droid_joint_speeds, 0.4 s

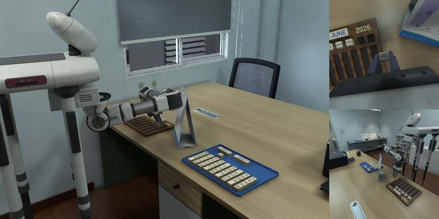R joints 12 98 -97 112 -109 80 90, 657 339 833, 39 9 -92, 25 -97 1, 25. Torso joints 568. Base. Camera 64 -1351 1558, 33 88 -34, 93 -36 -3

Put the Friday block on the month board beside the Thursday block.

[-0.49, -0.08, -0.07, -0.68, -0.11, -0.07, -0.13, 0.83, 0.000, 0.000, 0.000, 0.000]
